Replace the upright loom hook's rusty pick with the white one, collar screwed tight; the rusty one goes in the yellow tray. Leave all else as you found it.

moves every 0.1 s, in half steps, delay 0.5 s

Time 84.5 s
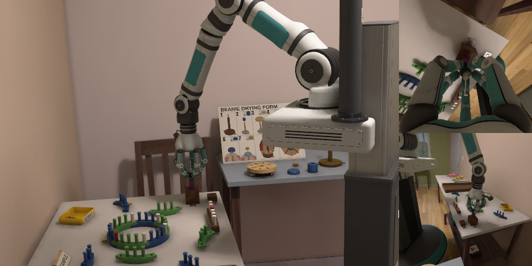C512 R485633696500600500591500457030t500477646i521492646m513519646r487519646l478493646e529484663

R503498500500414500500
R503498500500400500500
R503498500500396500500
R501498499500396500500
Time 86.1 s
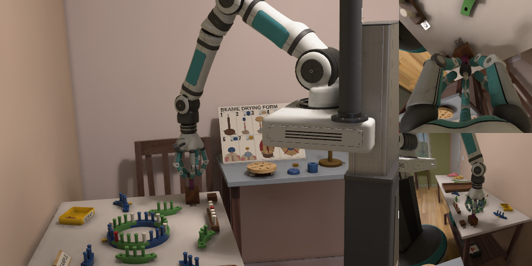C512 R485633696500600500462500593037t500474647i525491647m516522647r484522647l475492646e529483663

R501498499500396500500
R501500499500396500500
R501500501500396500500
R501498501500396500500
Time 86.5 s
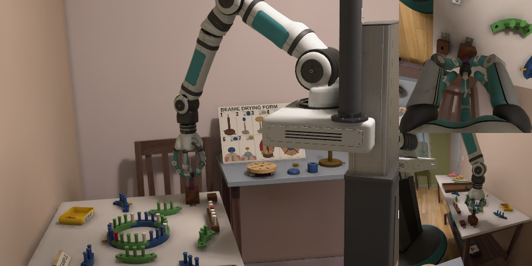C512 R485632696500600500408500539037t500474647i525491647m516522647r484522647l475492646e529484663

R503498500500396500500
R501498499500394500500
R501498499500394500500
R503498500500396500500
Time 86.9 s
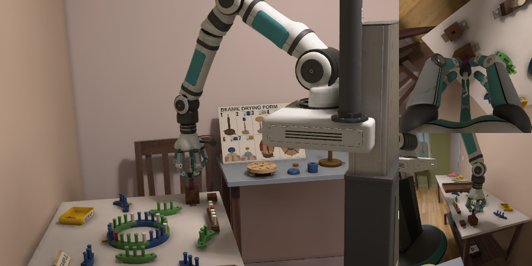C512 R485633696500600500407500462037t500474647i525491647m516522647r484522647l475492646e528484663

R503498500500396500500
R503498500500396500500
R501498499500398500500t500502500i498501500m499498500r501498500l501500500
R500498500500410500500t500505500i495502500m497496500r503496500l504502500
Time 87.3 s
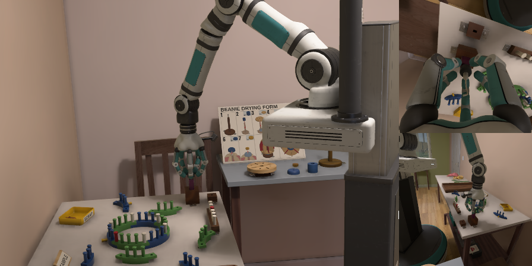C512 R485633696500600500462500408037t500474647i525491647m516522647r484522647l475492646e528484663

R501498501500430500500i495502500m497496500r503496500l507503500
R503498500499460501500t500505500i495502500m497495500r503495500
Rt500505500i495502500m496495500r503495500
Rt500505500i495502500r503496500l505501500
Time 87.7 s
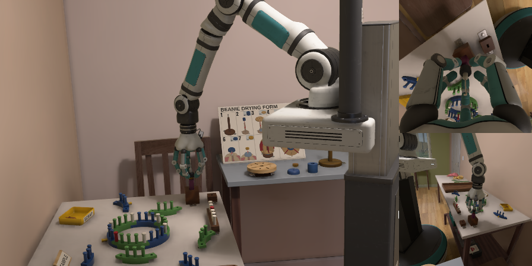C512 R485633696500600500537500407036t500474647i525491647m516521647r485521647l475492646e528484663

R503500500500506500500t500503498i495502497m497496497r503496497l505501498
R503500500500528500500t500506496i490503494m493491493r507491493l510503494
R500500500500556500500t500509494i487504491m491488491r509488491l514504491
R500498500500580500500t500510494i486505491m491488491r509488491l515505491
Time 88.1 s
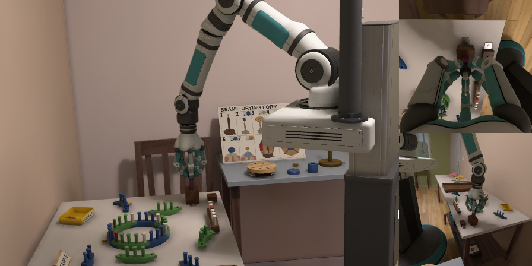C512 R485632696500600500566500425024t500480647i519494647m512516647r488516647l481494647e529484663

R503498500500596500500t500511494i485506491m490487491r509487491l516505491
R503498500500604500500
R503496500500604500500l516504491
R500496500500604500500
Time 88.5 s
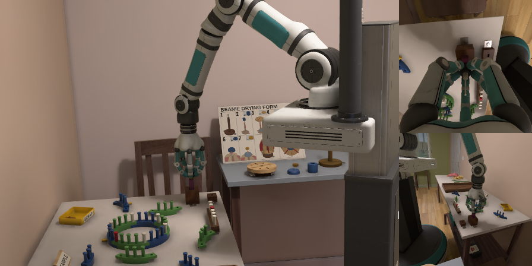C512 R485633696500600500548500412021t500482646i517494646m511515646r490515646l482495646e528484663

R500498500500606500500
R503498500500606500500
R503498500500604500500
R503498500500604500500
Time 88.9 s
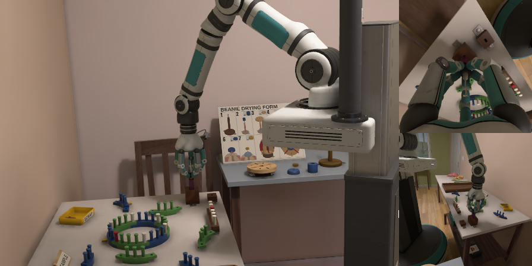C512 R485633696500600500476500403020t500482645i517494646m511515646r490515646l483495645e529484663

R501498499500604500500
R501498499500606500500i485507491r508486491l516503491
R503498500500606500500
R501498501500604500500
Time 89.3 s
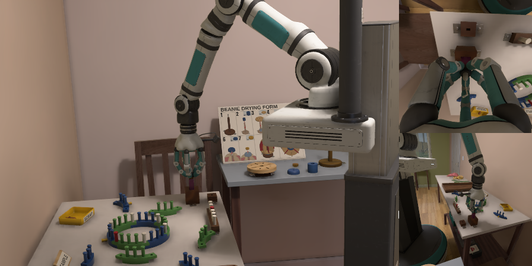C512 R485633696500600500414500449020t500482645i517494646m511515646r490515646l483495645e529484663

R501498501500604500500
R503498500500606500500
R501498499500606500500
R501498499501604501500
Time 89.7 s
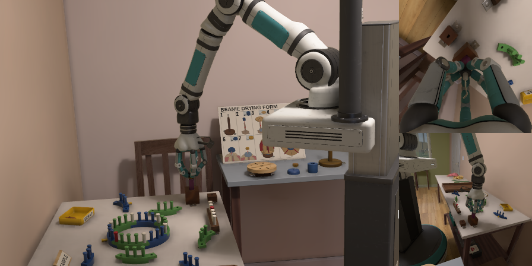C512 R485633696500600500403500525020t500482645i517494646m511515646r489514646l483494645e528484663

R503498500501604501500
R501498501500604500500
R501498501500606500500
R501498499500606500500
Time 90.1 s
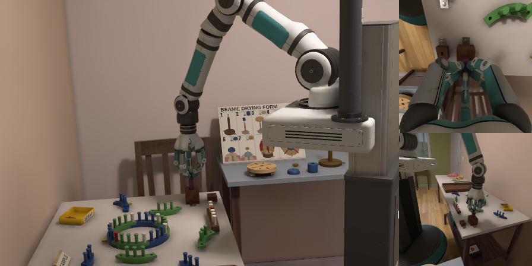C512 R485633696500600500449500586020t500482645i517494646m511515646r489514646l483494645e528484663

R501498499501604501500
R501498501501604501500i486507491m492486491l516504490
R503498500500604500500
R503498500500606500500
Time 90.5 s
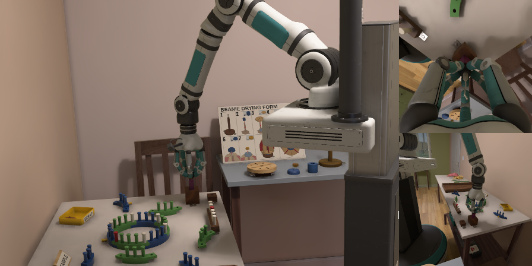C512 R485633696500600500525500597020t500482645i517494646m511515646r489514646l483494645e528484663

R501498499500606500500
R501498499500604500500t500510495i487506493m492488492r507488493l515504492
R501498501500592500500t500504498i494503497m496494497r503494497l507502497
R501498501501576501500t500499500i500499500m500499500r500499500l500499500
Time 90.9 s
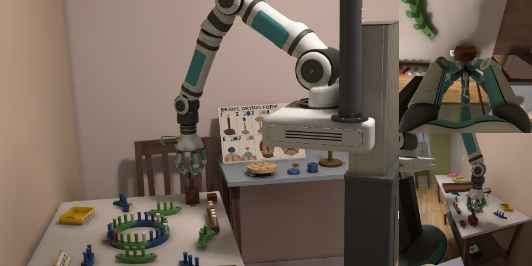C512 R485633696500600500586500551020t500482645i517494646m511514646r489514646l483494645e528484663

R501498499501550501500i501500500m500501500r500501500
R501498499500520500500t500499500m500501500l500500499
Ri501501499m500501499r499500499l500500499
R501500501t500498499i501500499m501501499r498501499l498499499
